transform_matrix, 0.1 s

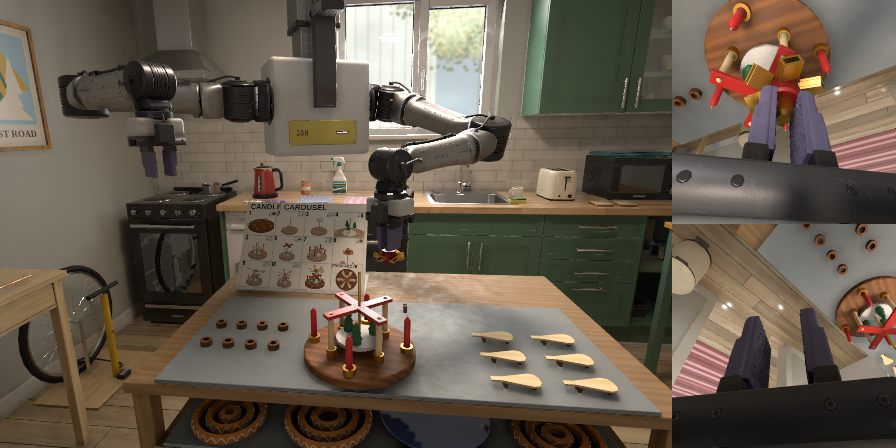R 340 -430 1287, 1 0 -100, -48 87 0, 28. L 465 31 1116, 0 0 -100, 89 46 0, 15. Base. Camera 1216 -350 1360, -92 31 -23, 33 95 -1
right matrix: -0.875 -0.485 0.005 0.340 -0.485 0.875 0.003 -0.430 -0.006 0.000 -1.000 1.287; gripper: 0.028
left matrix: -0.456 0.890 0.001 0.465 0.890 0.456 0.001 0.031 0.001 0.002 -1.000 1.116; gripper: 0.015
base: 0.000 0.000 0.000

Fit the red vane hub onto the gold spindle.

right matrix: -0.875 -0.485 0.006 0.340 -0.485 0.875 0.004 -0.430 -0.007 0.000 -1.000 1.287
left matrix: -0.456 0.890 0.004 0.480 0.890 0.456 -0.001 -0.021 -0.003 0.003 -1.000 1.135; gripper: 0.008
